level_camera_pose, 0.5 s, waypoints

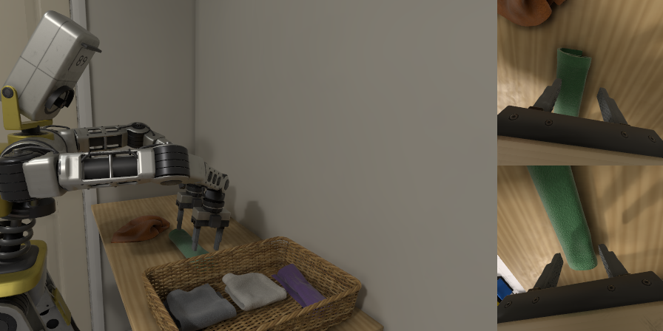R -118 472 972, -15 99 -9, 87 17 47, 63. L -196 470 1121, -15 99 -7, 87 16 47, 63. Base. Camera 532, 1 21 98, 100 -4 0
R471618493485599491587517547063 L451618530485599493587516547063 B500500500

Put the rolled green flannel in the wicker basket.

R464616490500600500588500547078 L445616527500600500588500548078
